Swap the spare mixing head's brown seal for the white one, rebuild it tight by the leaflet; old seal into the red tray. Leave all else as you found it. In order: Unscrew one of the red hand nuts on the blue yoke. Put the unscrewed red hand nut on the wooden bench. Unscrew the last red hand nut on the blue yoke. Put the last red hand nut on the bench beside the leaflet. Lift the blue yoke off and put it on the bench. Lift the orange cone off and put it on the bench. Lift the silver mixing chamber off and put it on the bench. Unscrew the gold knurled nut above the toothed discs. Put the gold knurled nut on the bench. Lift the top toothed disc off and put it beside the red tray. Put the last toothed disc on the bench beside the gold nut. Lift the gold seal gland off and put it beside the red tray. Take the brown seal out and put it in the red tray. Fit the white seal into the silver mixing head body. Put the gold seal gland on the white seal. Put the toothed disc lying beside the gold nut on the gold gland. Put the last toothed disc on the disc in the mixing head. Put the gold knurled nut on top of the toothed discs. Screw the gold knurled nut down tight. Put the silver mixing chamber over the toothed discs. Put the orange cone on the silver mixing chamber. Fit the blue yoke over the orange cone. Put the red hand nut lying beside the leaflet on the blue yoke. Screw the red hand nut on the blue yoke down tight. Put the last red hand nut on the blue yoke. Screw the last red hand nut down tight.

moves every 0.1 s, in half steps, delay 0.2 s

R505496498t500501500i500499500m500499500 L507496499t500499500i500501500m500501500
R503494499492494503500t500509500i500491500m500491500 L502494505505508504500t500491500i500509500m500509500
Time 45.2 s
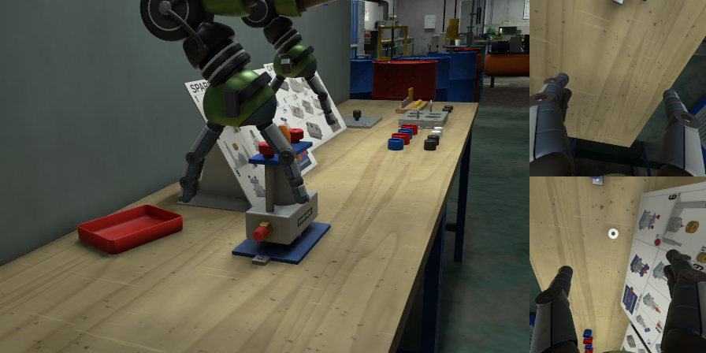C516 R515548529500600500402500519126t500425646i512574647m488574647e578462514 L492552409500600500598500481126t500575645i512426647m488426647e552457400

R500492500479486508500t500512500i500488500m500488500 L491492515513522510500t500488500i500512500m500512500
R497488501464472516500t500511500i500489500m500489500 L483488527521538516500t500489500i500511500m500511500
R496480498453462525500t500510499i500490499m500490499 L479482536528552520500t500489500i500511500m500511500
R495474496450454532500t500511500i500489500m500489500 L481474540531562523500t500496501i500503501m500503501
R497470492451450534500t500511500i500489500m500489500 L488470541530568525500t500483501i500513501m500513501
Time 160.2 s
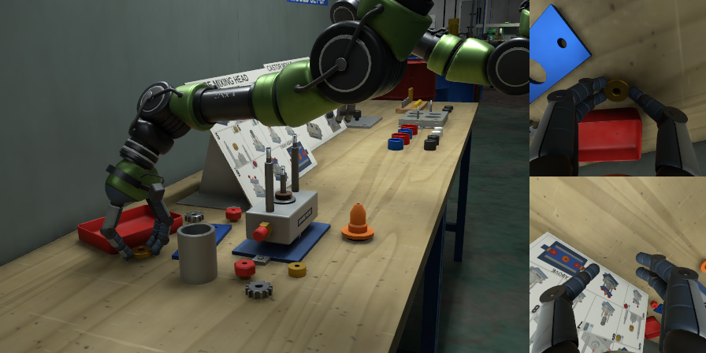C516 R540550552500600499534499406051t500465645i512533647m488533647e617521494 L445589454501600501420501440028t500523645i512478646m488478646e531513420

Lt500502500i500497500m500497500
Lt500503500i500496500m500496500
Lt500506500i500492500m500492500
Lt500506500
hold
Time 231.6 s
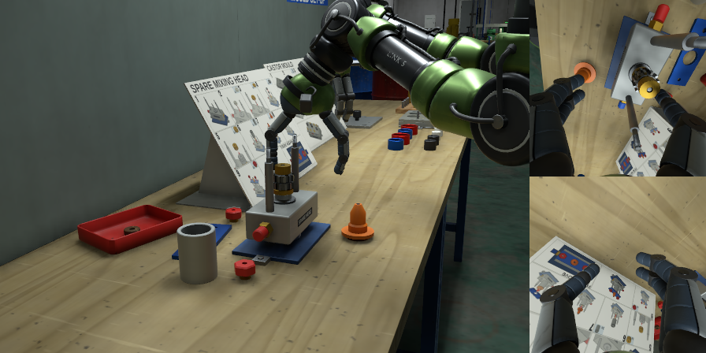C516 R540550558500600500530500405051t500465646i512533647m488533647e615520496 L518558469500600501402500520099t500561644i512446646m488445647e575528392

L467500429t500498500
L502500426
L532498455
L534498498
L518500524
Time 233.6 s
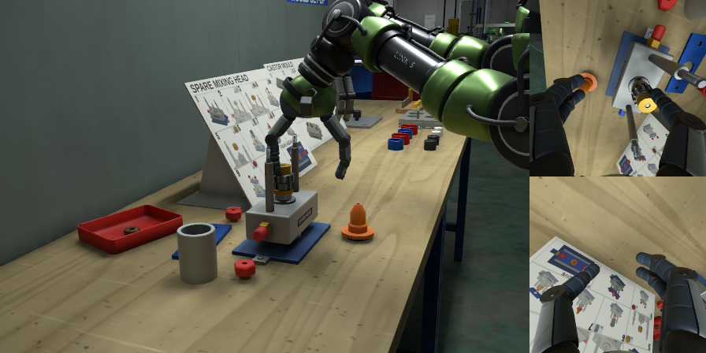C516 R540550557500600500530500405051t500465646i512533647m488533647e615520496 L517558462500600500402500519093t500556646i512446646m488445647e577527388

L522498539t500493500
L503498532t500492501
L478498518t500492501
L463498472t500494501
L468500428t500500501
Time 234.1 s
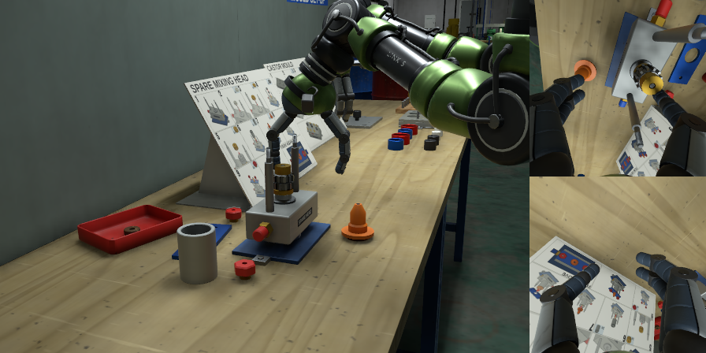C516 R540550558500600500530500405051t500465646i512533647m488533647e615520496 L518559470500600500402500520094t500557645i512446646m488445647e574528393

L500500425t500502500
L529500456
L534498498
L519500525
L505498536
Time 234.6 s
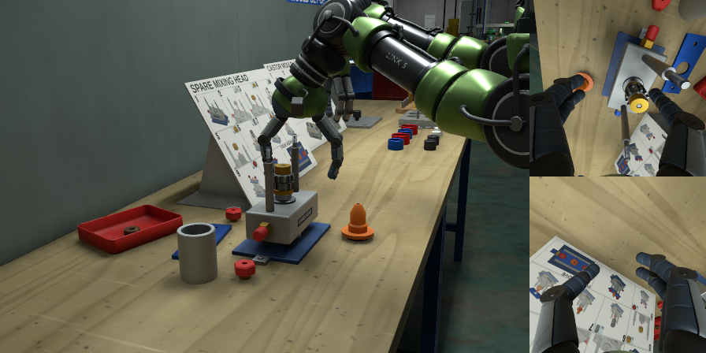C516 R540550557500600500530500405051t500465646i512533647m488533647e615520496 L515558461500600501402500520091t500554646i512446646m488445647e578527388

L505498542t500499500
L515498543
L522498539t500493501
L513498533t500492501
L495498524t500491501
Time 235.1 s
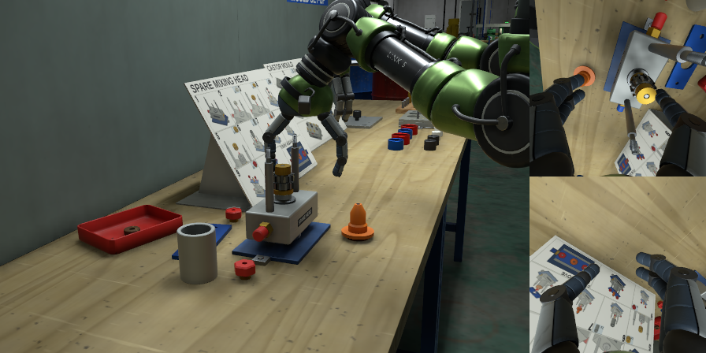C516 R540550557501600500530500405051t500465646i512533647m488533647e615520496 L516559467500600500402500519098t500561645i512446646m488445647e575528392

L489498515t500493501
Lt500499500
Lt500502500
Lt500503500
L501498498
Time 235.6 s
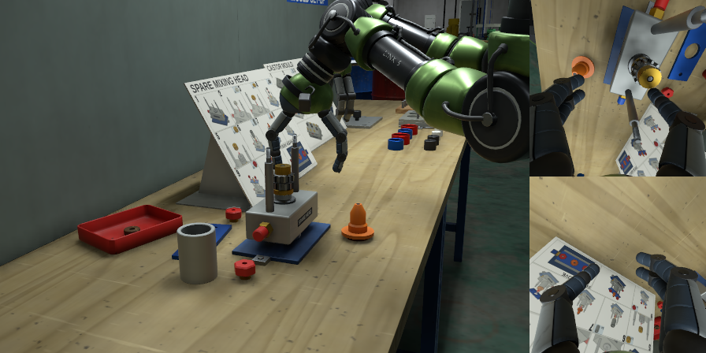C516 R541550557500600500530500405051t500465646i512533647m488533647e615520496 L517559472500600500402500520089t500552646i512446646m488445647e573528396

L501498498500498500500t500496500i500505500m500504500
L492498494500486500500t500496500m500505500
L482498492500472500500t500496500i500505500m500505500
L475498488500460500500t500496500i500505500m500505500
L471500486500454500500t500496500i500505500m500505500
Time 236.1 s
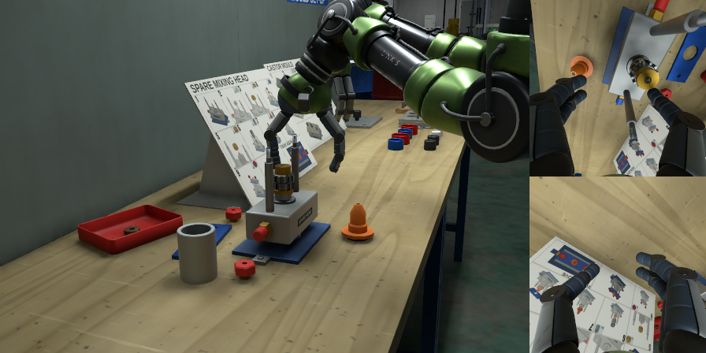C516 R540550557500600500530500405051t500465646i512533647m488533647e615520496 L516558472500600500401500516085t500551646i512450646m488449646e573528396

L471500486500452500500t500496500i500505500m500505500
L471498486500454500500t500496500i500505500m500505500
L473498487498458499500t500495500i500505500m500505500
L476498489500464500500t500495500i500505500m500505500
L484498492500472500500t500495500i500505500m500505500
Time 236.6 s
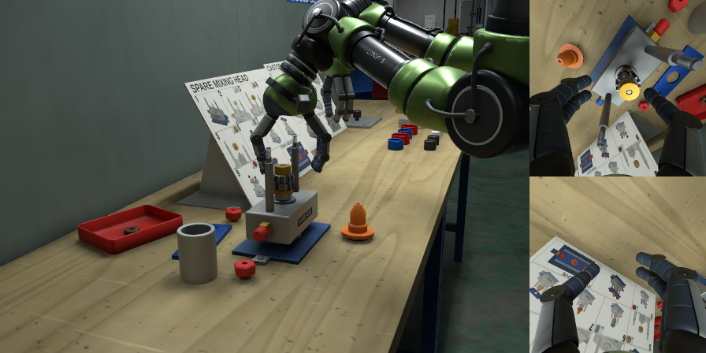C516 R540550557500600500530500405051t500465646i512533647m488533647e615520496 L509559469500600501402501482073t500546646i512457646m488455646e570527400

L489498495500480500500t500495500i500505500m500505500
Lt500495500i500505500m500505500
Lt500495500i500505500m500505500
Lt500495500i500505500m500505500
Lt500495500i500505500m500505500
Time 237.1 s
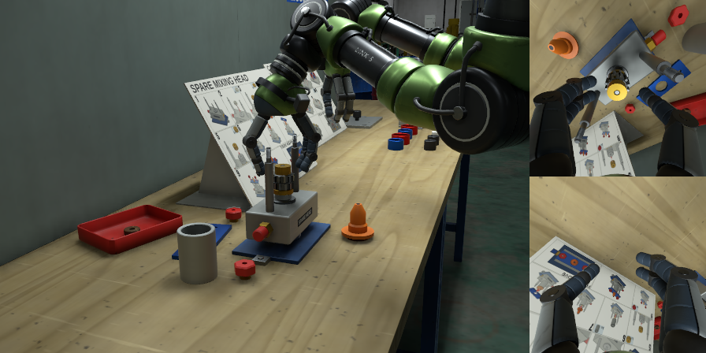C516 R540550557500600500530500405051t500465646i512533647m488533647e615520496 L506558468501600501406501466058t500538646i512464646m488462646e567527404

Lt500495500i500505500m500505500
Lt500495500i500505500m500505500
Lt500494500i500505500m500505500
Lt500494500i500505500m500505500
Lt500494500i500505500m500505500
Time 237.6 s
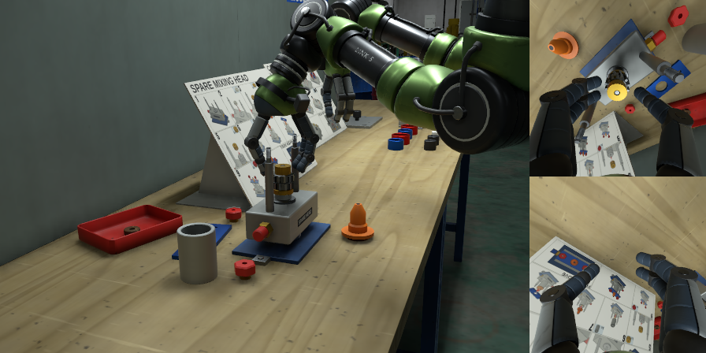C516 R540550557500600500530500405051t500465646i512533647m488533647e615520496 L506558468501600501406501466044t500531646i512470647m488469647e567527404

Lt500494500i500505500m500505500
Lt500494500i500505500m500505500
Lt500494500i500505500m500505500
Lt500494500i500505500m500505500
Lt500494500i500505500m500505500
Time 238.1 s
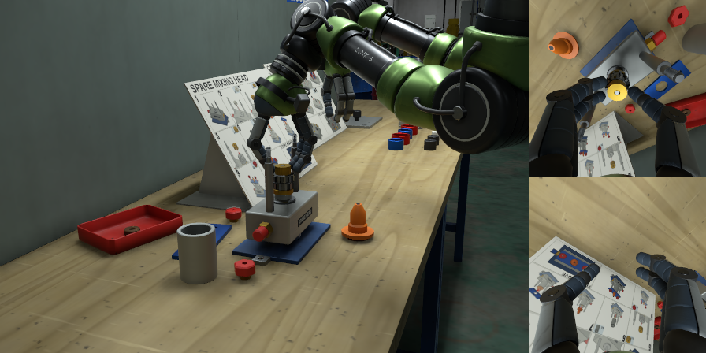C516 R540550557500600500530500405051t500465646i512533647m488533647e615520496 L506558468501600501406501466028t500522646i512478646m488476647e567527404

Lt500500499i500505500m500505500
Li500505500m500505500
Lt500497499i500501500m500501500
L501500498500504500500t500486496i500507498m500506498
L501500498500526500500t500476491i500513495m500513495
L501500498500552500500t500471486i500520491m500519492
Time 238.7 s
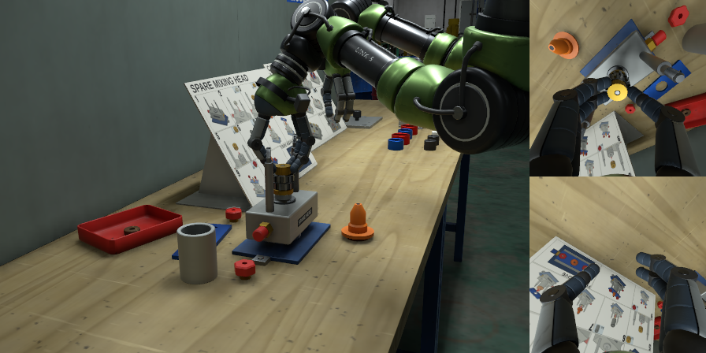C516 R540550557500600500530500405051t500465646i512533647m488533647e615520496 L506558468501600501406501466021t500520646i512483647m488482647e567527404

L503498499500574500500m500519492
L503498499500582500500
L504498500502582501500t500474487i500520491m500519492
L504498500502582501500
L504498500502582501500
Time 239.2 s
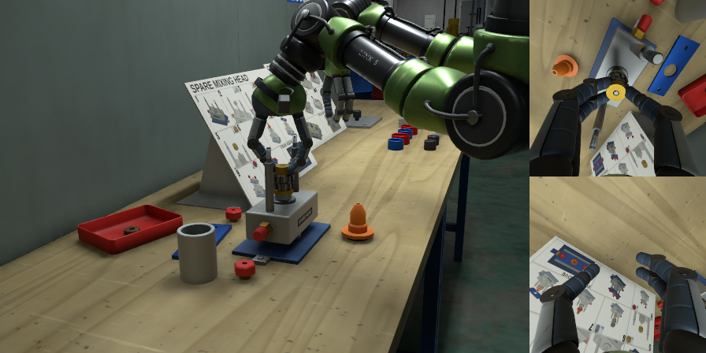C516 R540550557500600500530500405051t500465646i512533647m488533647e615520496 L506559468502600500400502507017t500517645i512483646m488483646e570527400

L504498500502580501500
L503498499502556501500
L504498497502530501500
hold
hold
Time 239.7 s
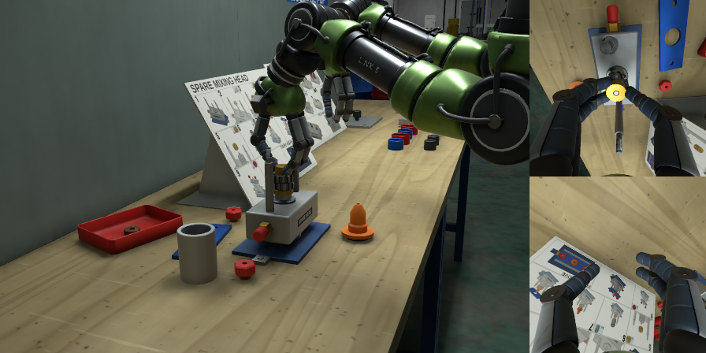C516 R540550557500600500530500405051t500465646i512533647m488533647e615520496 L506559468501600500417501556017t500517645i512483646m488483646e573528395

hold
Lt500486495i500510497m500510497
Lt500501500i500501500m500501500
Lt500501500i500499500m500499500
L503498499t500502500i500497500m500497500
L503498499t500502500i500496500m500496500
Lt500507500i500492500m500491500
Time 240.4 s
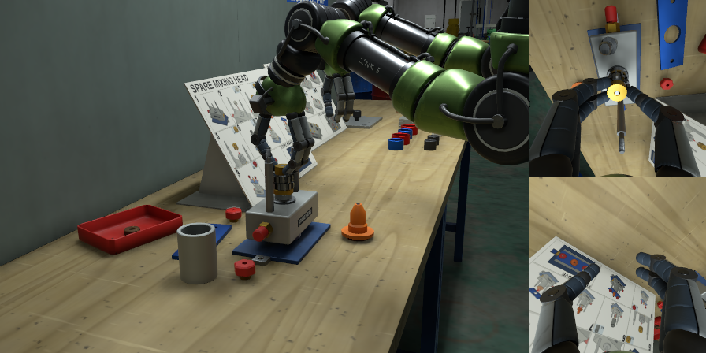C516 R540550557500600500530500405051t500465646i512533647m488533647e615520496 L506558468501600500418501558021t500520646i512482647m488482647e573528395

Lt500517499i500484500m500483500
Lt500524499i500478500m500478500
Lt500522500i500478500m500479500
Lt500513500
hold
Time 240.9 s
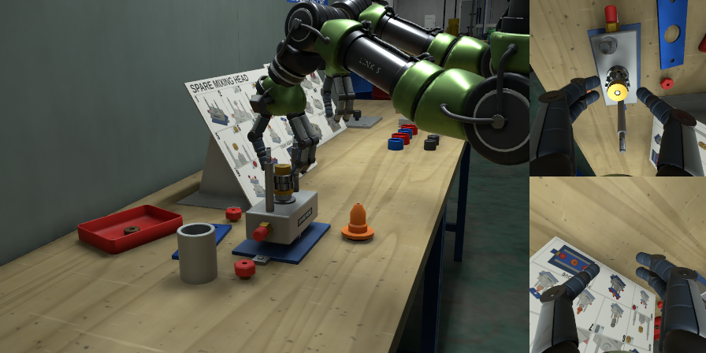C516 R540550557500600500530500405051t500465646i512533647m488533647e615520496 L506558468501600500419501558059t500539645i512464647m488463647e573528394

hold
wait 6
L504484497
L509456495
L526442486500492500500
L553450467500482500500
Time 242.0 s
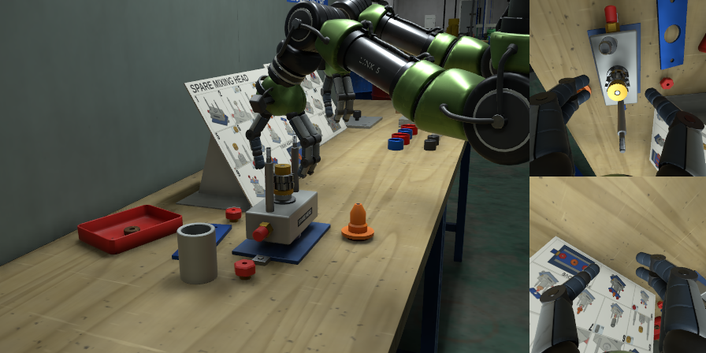C516 R540550557500600500530500405051t500465646i512533647m488533647e615520496 L506558468501600500419501558078t500548645i512453647m488453647e573528395

L546480449500470500500
L504510434500464500500
L450532428498462499500
L414542429498464499500
L399544433498466499500
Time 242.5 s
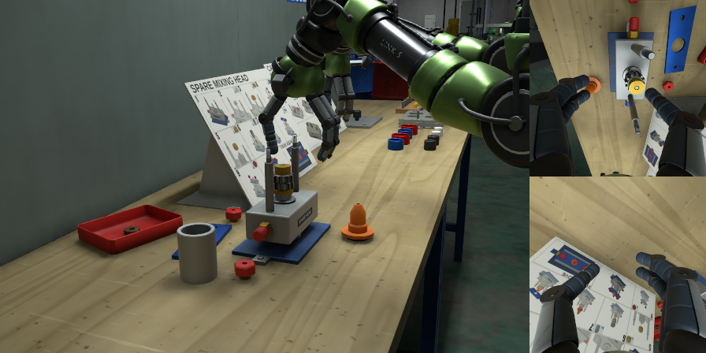C516 R540550557500600500530500405051t500465646i512533647m488533647e615520496 L513551461501600501411500546078t500548645i512453647m488453647e577527389

L395544436499468502500
L395544436499468502500
L396542434499468502500
L402540436499468502500
L410536443499472502500
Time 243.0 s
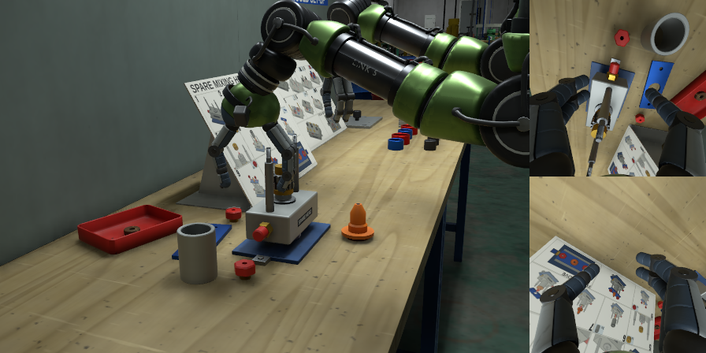C516 R540550558500600500530500405051t500465646i512533647m488533647e615520496 L492560446502600500402502522078t500548645i512453647m488453647e575528392

L428528455498478504500
L448520469499484502500
L469510481499490502500
hold
hold
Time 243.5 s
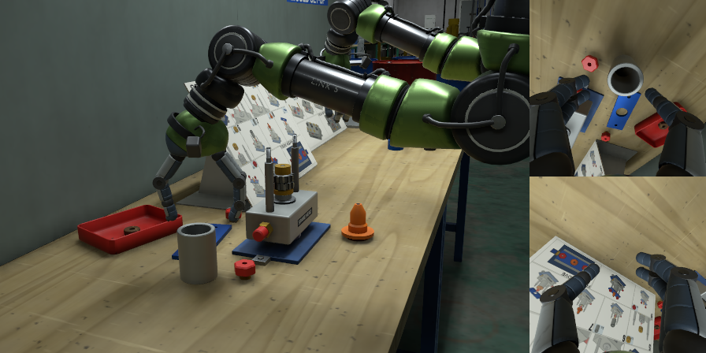C516 R540550557500600500530500405051t500465646i512533647m488533647e615520496 L474568435502600501400502502078t500548645i512453647m488453647e567527397

hold
hold
hold
hold
hold
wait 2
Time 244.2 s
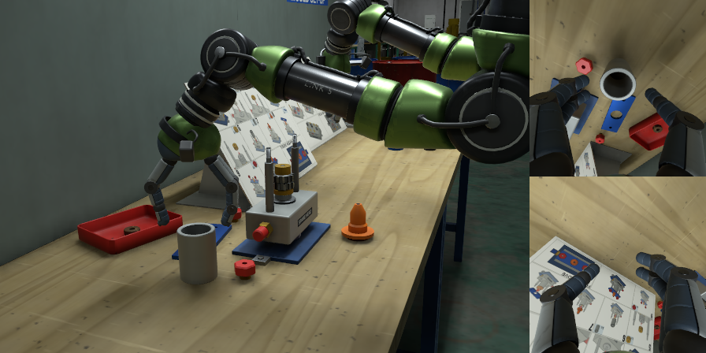C516 R540550557500600500530500405051t500465646i512533647m488533647e615520496 L472568434501600500400501500078t500548645i512453647m488453647e566527397

L502498501
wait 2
L500516500t500495500i500505500m500505500
L500534500
L501544498t500495500i500505500m500505500
L501540498t500495500i500505500m500505500
L501526498t500495500i500505500m500505500
Lt500495500i500505500m500505500
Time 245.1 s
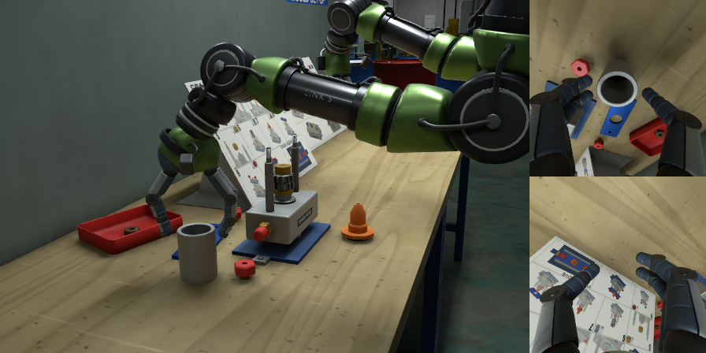C516 R540550557500600500530500405051t500465646i512533647m488533647e615520496 L472574434501600500400501500069t500543645i512458647m488457647e567527397

Lt500495500i500505500m500505500
Lt500495500i500505500m500505500
Lt500495500i500505500m500505500
Lt500495500i500505500m500505500
Lt500499500i500500499m500505500
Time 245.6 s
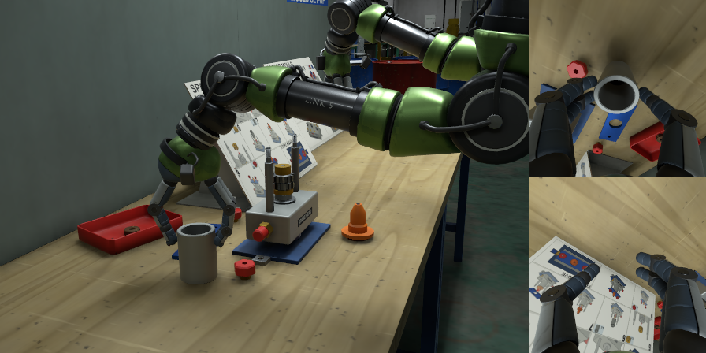C516 R540550557500600500530500405051t500465646i512533647m488533647e615520496 L472577434501600500400501500055t500536646i512464647m488464647e567527397

Lt500494499i500504499m500504499
Lt500488497i500509498m500509498
L503494499t500482495i500514497m500512497
L502470501i500513498m500512498
L505442504i500514497m500514497
L512418517i500514498
L522408534499502502500
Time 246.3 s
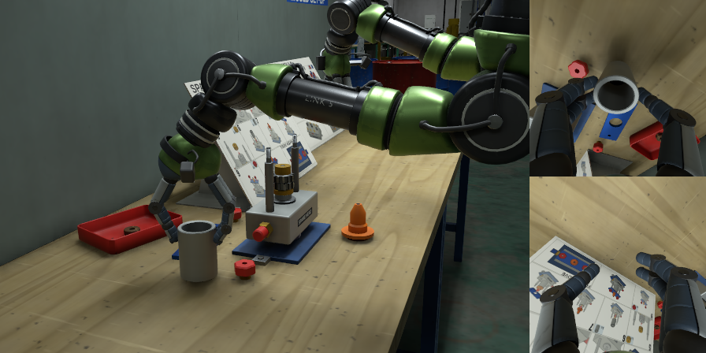C516 R540550557500600500530500405051t500465646i512533647m488533647e615520496 L472574434501600500400501500050t500533645i512466646m488466647e567527397

L533410557500506500500
L542416575500508500500
L551420585500508500500
L551420590500508500500
L553422591501508498500
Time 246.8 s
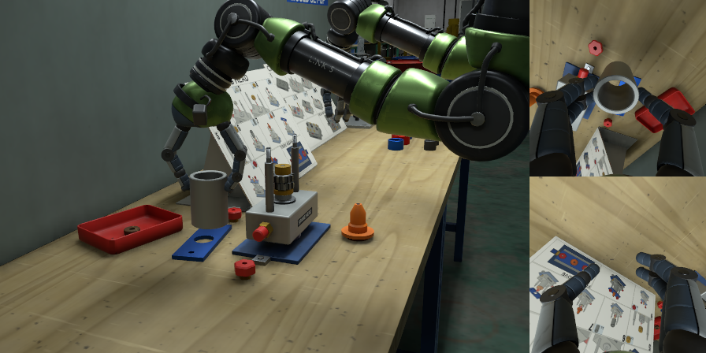C516 R540550557500600500530500405051t500465646i512533647m488533647e615520496 L478556444500600500400500503050t500533645i512466646m488466647e565527399

L551422590501508498500
L553422589501508498500
L558424584500508500500
L573434561500508500500
L589452532501508498500
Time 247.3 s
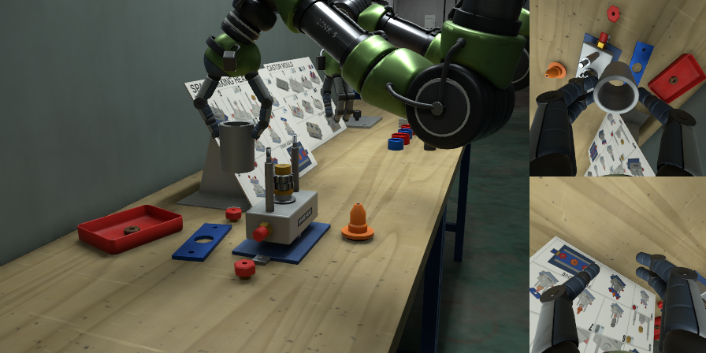C516 R540550557500600500530500405051t500465646i512533647m488533647e615520496 L488540464501600500400501509050t500533645i512466647m488466647e560525407

L588488501501506498500
L573520485501506498500
L545536484
L521534488
L507522494
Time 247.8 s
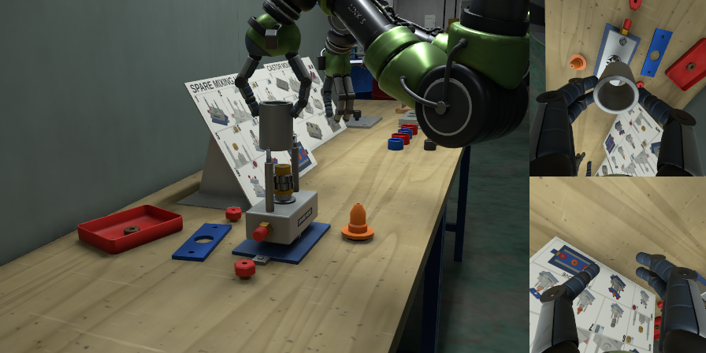C516 R540550557500600500530500405051t500465646i512533647m488533647e615520496 L505535469500600500401500514050t500533645i512466647m488466647e563526408

hold
hold
hold
hold
hold
hold
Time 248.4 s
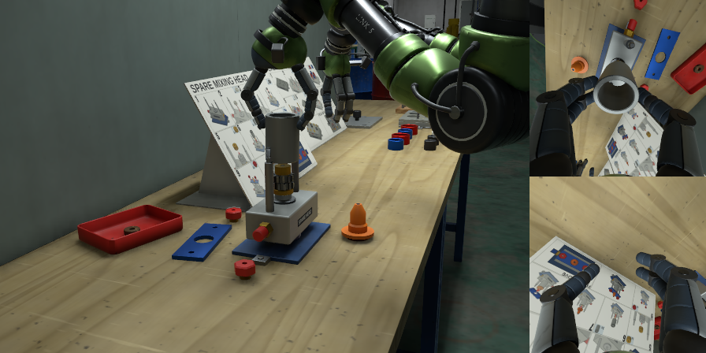C516 R540550558500600500530500405051t500465646i512533647m488533647e615520496 L506539468501600500401501515050t500533645i512466647m488466647e566527404

hold
L500500500498500499500
L499502502496500498500
L499508502
L500514500
L501520498
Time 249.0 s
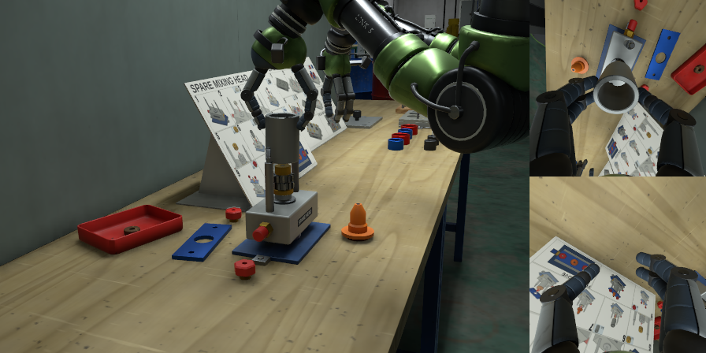C516 R540550557500600500530500405051t500465646i512533647m488533647e615520496 L506540468501600499401502515050t500533645i512466647m488466647e566526405

L502524496
L501532498
L503542499
L503550499
L503550499
